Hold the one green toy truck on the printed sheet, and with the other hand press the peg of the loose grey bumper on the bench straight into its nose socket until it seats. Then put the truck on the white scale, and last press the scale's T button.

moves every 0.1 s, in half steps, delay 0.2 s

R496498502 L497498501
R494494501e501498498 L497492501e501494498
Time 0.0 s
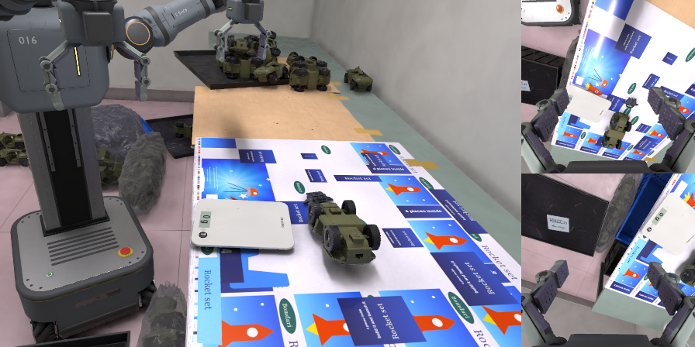C530 R446557387500600500585500553106e382527430 L494562491500600500585500553106e472532564

R494482501e500482500 L497480501e501482498
R494466501e499464502 L497466501e501468498
R495462504e500466500 L496462502e501464498
R496472502e501476498 L496470502e501472498
R496488502e501490498 Le501488498
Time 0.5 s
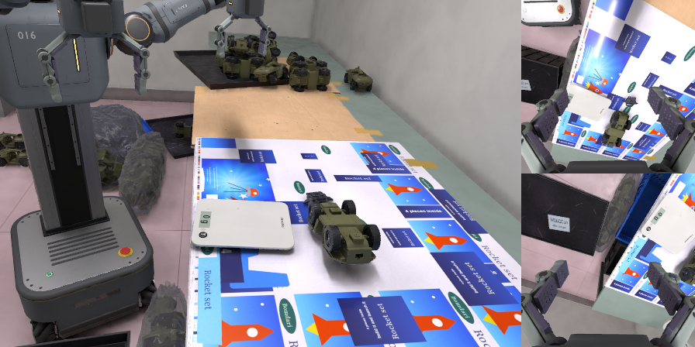C530 R446553387500600500585500553106e382524430 L494558491500600500585500553106e472529564

Re501500498
hold
hold
hold
L500498500
L510496500497500498500
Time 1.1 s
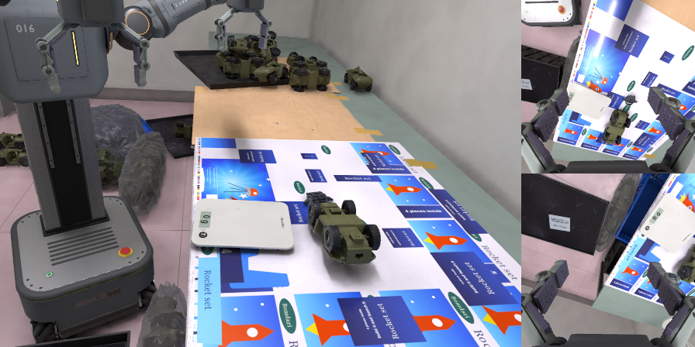C530 R446551387500600500585500553106e382521430 L494556491500600500585500553106e472526564

L527494497492500494500
L549490495485502490500
L574490495482502488500
L597492494477500484500
L615496495475498483500
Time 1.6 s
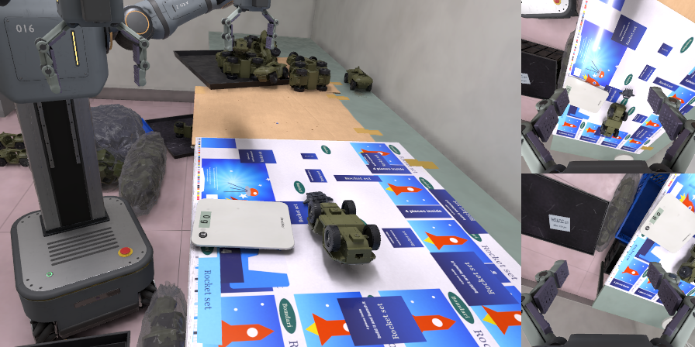C530 R446551387500600500585500553106e382521430 L501555490504600494585500552106e474529564

L630506498474496482500e541588472
L641518500475496483500e541598462
L644538499478494482500e545606441
L642560495485492487500e540606428
L630584488491492492500e536604413
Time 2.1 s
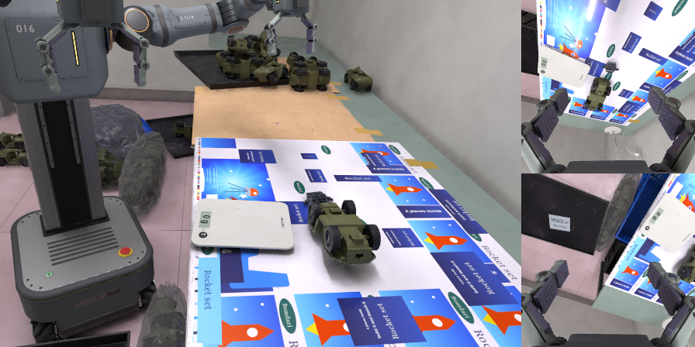C530 R446551387500600500585500553106e382521430 L529556489514596475585501553106e482546560

L614604476498494496500
L592622461507498500500
L565632448514502505500
L538636431519508508500
L512630423522514510500
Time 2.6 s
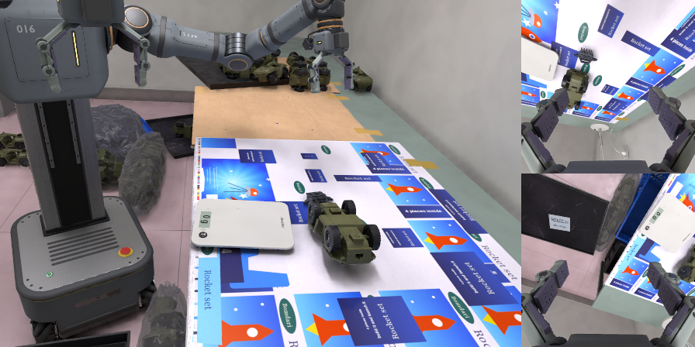C530 R446551387500600500585500553106e382521429 L556578484517594472583502556106e489568540

L489620417525520510500
L473604416528522509500
L463586419526524508500
L459566428524524507500
L462548442518520505500
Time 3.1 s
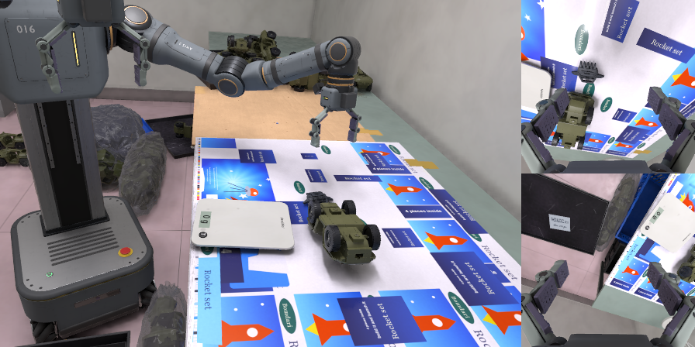C530 R446551387500600500585500553106e382521430 L557606467505599488589501545106e488579513

L466532457514516505500
L478518472509510501500
L486506488504506501500
hold
L496496502500500500500
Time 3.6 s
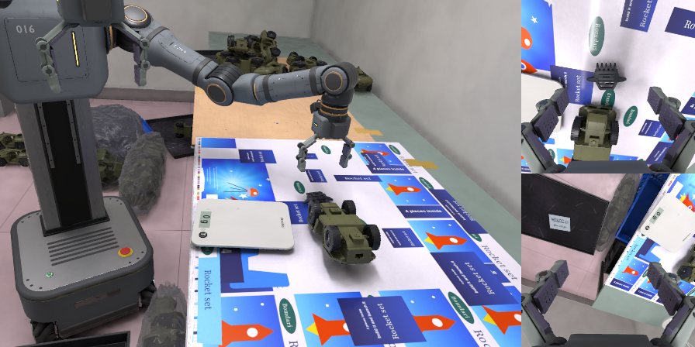C530 R446551387500600500585500553106e382521430 L550616456500600500595500532106e484580498

hold
L497498501
L497498501500500500464
L497512501
L496528502
L493550503500502500500
L493564503
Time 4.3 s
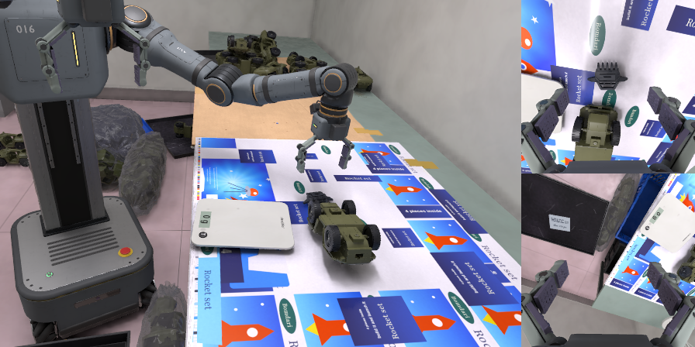C530 R446551387500600500585500553106e382521430 L550616456500600500595500532106e483581498

L493564503
L496556502
L496540502
L497528501
L497514501
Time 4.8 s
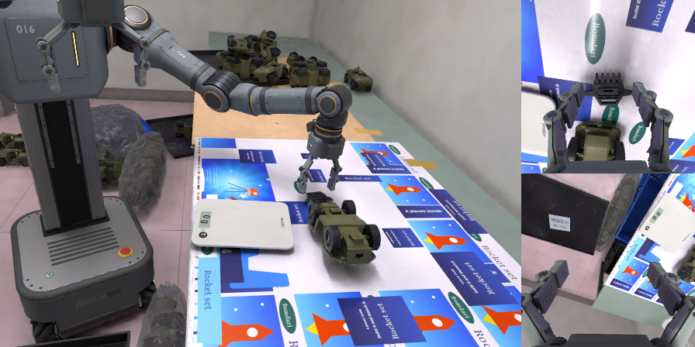C530 R446551387500600500585500553106e382521430 L549630456500600500595500531070e482586500

L497506501
hold
L496498502500500500460
L497496501500500500460
L497496501500500500460
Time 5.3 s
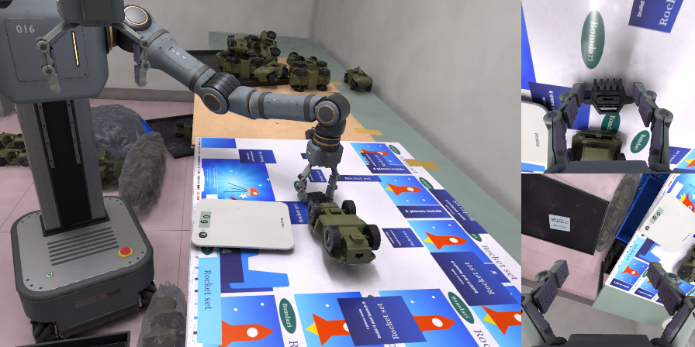C530 R446551387500600500585500553106e382521430 L549634456500600500595500531070e481587500

L497496501498500499460
L496496502500500500460
L498496503500500500490
L497496501500500500490
L497496501501500498490
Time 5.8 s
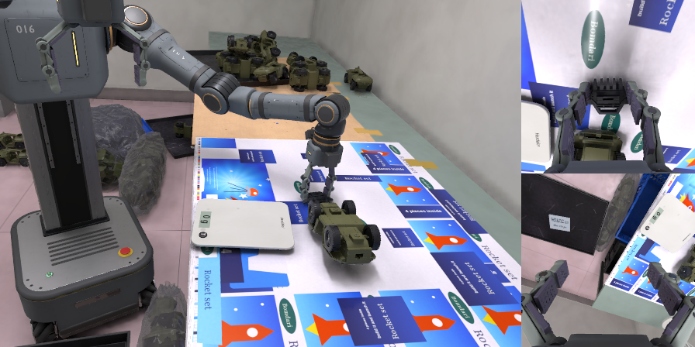C530 R446551387500600500585500553106e382521430 L549634456500600500595500531052e481587500

hold
hold
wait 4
L494496501
L494494501
hold
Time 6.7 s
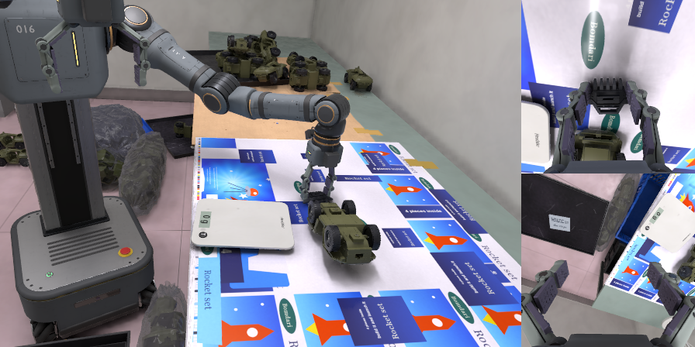C530 R446551387500600500585500553106e382521430 L549634456500600501595500531051e481587500

hold
L496496502
hold
R493500503500500500470
R497504501501502496500 L497490501
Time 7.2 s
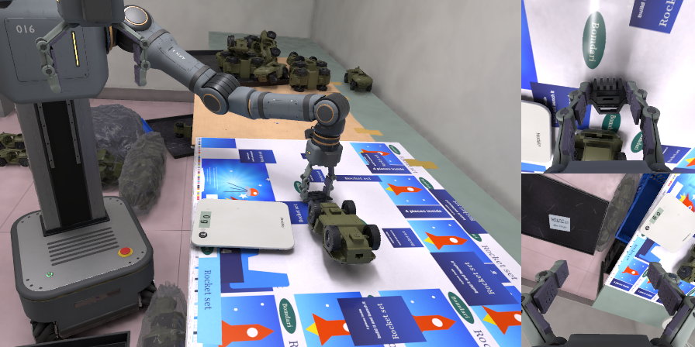C530 R446551387500600500585500553106e382521430 L549633456500600501595500531051e481587500

R505512496503506492500 L497480501
R515522489507510486500 L491468499493500500500
R527532482511514481500e510566461 L480462494487498501500
R532542478514520476500e517596451 L459464479482496502500
R535550478516524473500e515604454 L437466464479496505500
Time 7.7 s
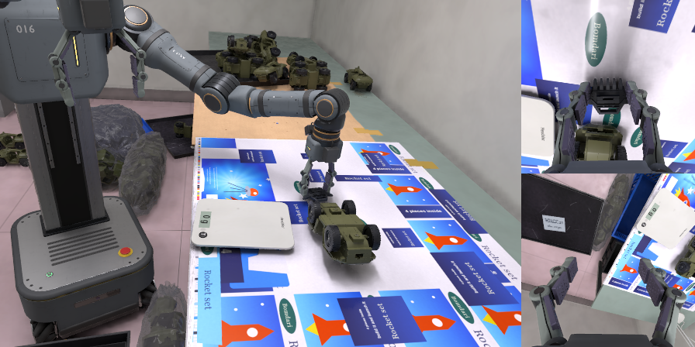C530 R448554385505600503587494549080e381521429 L548630456500600498595500531051e481587501

R534554479519526472500e503594463 L415472451478496507500
R530552482522526471500 L400474441480496511500
R525550488524526475500 L393478433482496512500
R520550492526526477500 L392480428483494515500
R516548494528528480500 L398478422481494514500
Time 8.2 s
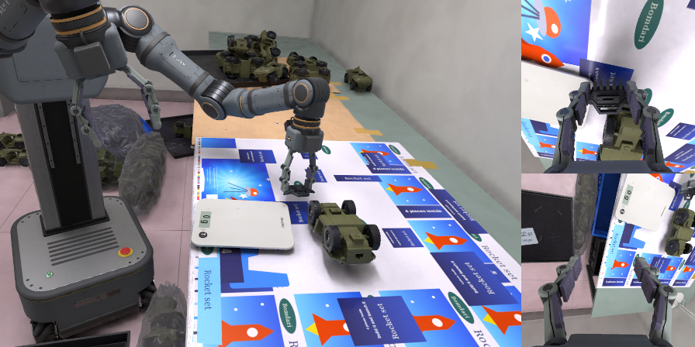C530 R457565380527595514591470530076e383542419 L532624446497599483594508534051e479595508

R514546497530526482500 L405474415478492514500
R513542499531526483500 L410472409477490513500
R510540500533526484500 L413468404475488512500
R510540500533526487500 L417466402475488512500
R510540500533526487500 L420466401475488512500
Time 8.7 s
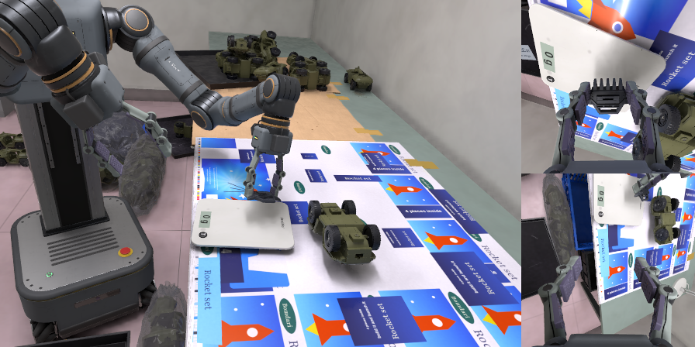C530 R461576379544585527588453502076e381557415 L510619428490594468590522537051e473602504

R509540501533526487500 L423466401475488512500
R508540503533524487500 L424466399475488512500
R506538502533524487500 L428466404475488512500
R506538502533524487500 L434468413476488510500
R508538503533526487500 L445472428480490508500
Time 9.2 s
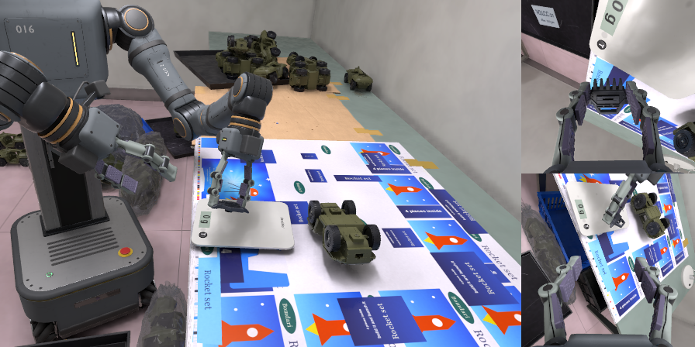C530 R464585379558573537582448474076e378570414 L495612407486586452584536540051e463606492

R508536503533526487500 L459478447487492505500
R506534502532524488500 L473486469492496504500
R506532502531520490500 L485492487496498502500
R506526502526518491500
R503520502519514494500 L499498502
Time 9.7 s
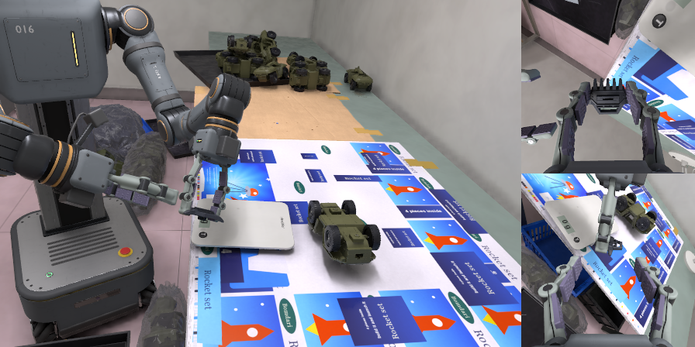C530 R466594379573554541567452443076e374583415 L483607392484578439579547540051e455607484

R501512503511508495500
hold
hold
hold
hold
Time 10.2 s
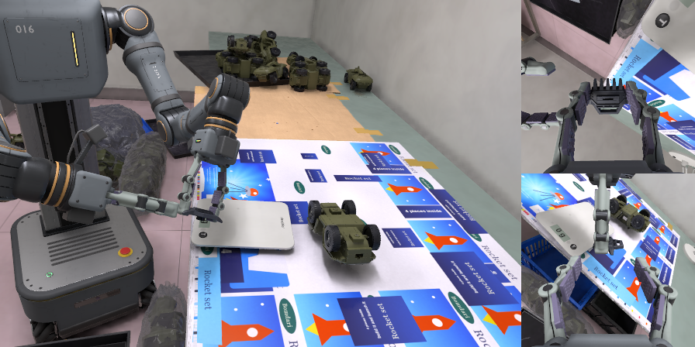C530 R467598379578547541561457433076e372589417 L483607392484578439578547540051e454607483

hold
R496496502
R495494504 L500498500
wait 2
L499498502
R499498502
hold
R505502506
R516508511500502500500
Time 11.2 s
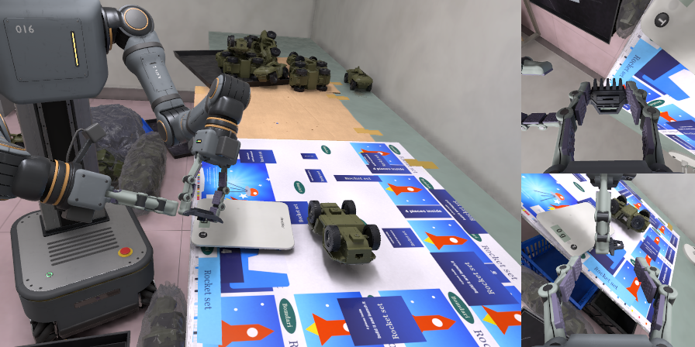C530 R467598379578547541561457433076e371589417 L483607391484578439578547540051e455607483

R531516519
R543522525
R548526526
R547526527
R539524522
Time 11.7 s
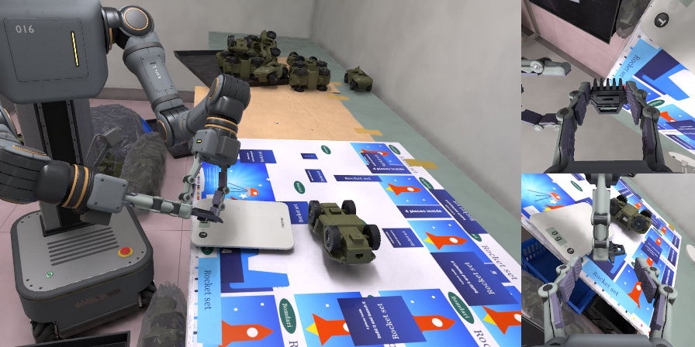C530 R473601382579547541560457433076e374588419 L483607392485578439578547540051e454607483

R532518520
R524514514
R518510512
R509504508
hold
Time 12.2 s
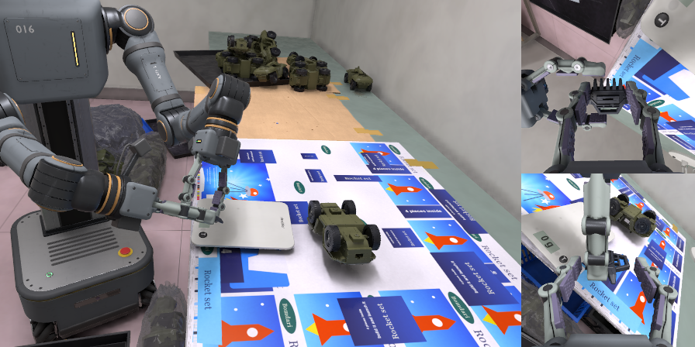C530 R481606386579547541560457433076e378583420 L483607392485578439578547540051e454607483

R498498503
R496498502502500501460
R496498502502500501460
R496496502500500500460
R496496502500500500460
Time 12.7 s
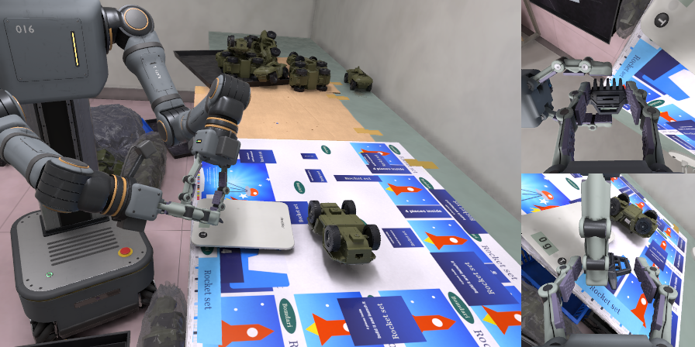C530 R483607387578547541560457433076e379582420 L483607392484578439578547540051e455607483

R496496502500500500460
R496496502500500500490
R496498502498500499490
R498498503498500499490
hold
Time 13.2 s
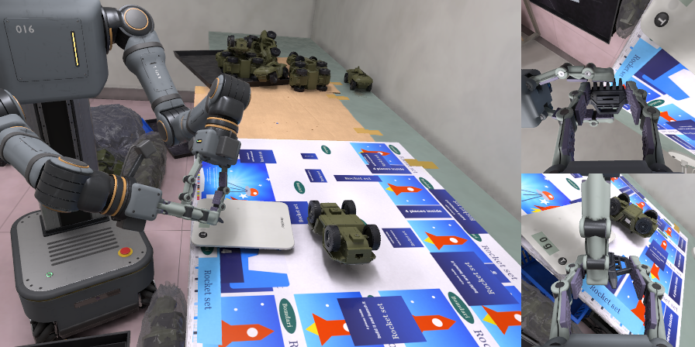C530 R483607387578547541560458433058e379581420 L483607391485578439578547540051e455607483

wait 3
L496498502500500500511
hold
hold
L497496501
hold
